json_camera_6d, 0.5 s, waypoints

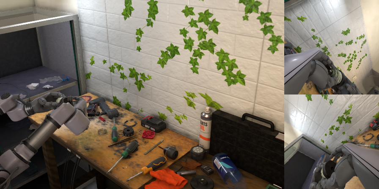R -321 33 1295, -78 -17 60, 63 -20 75, 67, tips 15 6 124, 24 88 125, 5 88 125, -11 40 66, -27 38 59. L -363 28 1326, 79 9 -61, -56 52 -65, 25, tips 14 -28 124, 22 -66 125, 5 -69 126, -12 -43 55, -28 -40 50. Base. Camera 1462, -3 -90 -43
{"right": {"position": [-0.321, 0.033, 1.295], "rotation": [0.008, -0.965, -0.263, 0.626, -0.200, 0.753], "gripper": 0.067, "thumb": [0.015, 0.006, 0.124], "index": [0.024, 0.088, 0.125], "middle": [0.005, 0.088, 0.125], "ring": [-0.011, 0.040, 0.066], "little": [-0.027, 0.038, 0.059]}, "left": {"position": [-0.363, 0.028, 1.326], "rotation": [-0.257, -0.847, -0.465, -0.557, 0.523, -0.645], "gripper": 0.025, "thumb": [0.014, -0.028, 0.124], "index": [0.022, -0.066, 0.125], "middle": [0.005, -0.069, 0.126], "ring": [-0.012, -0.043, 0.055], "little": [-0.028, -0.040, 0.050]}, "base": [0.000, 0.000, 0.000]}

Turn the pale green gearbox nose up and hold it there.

{"right": {"position": [-0.320, 0.033, 1.294], "rotation": [0.008, -0.965, -0.263, 0.626, -0.200, 0.754], "gripper": 0.067, "thumb": [0.015, 0.006, 0.124], "index": [0.024, 0.088, 0.125], "middle": [0.005, 0.087, 0.125], "ring": [-0.012, 0.041, 0.065], "little": [-0.027, 0.038, 0.059]}, "left": {"position": [-0.362, 0.028, 1.325], "rotation": [-0.259, -0.848, -0.463, -0.557, 0.523, -0.646], "gripper": 0.010, "thumb": [0.019, -0.052, 0.116], "index": [0.021, -0.053, 0.121], "middle": [0.005, -0.053, 0.119], "ring": [-0.012, -0.043, 0.055], "little": [-0.027, -0.039, 0.051]}, "base": [0.025, -0.120, -0.070]}
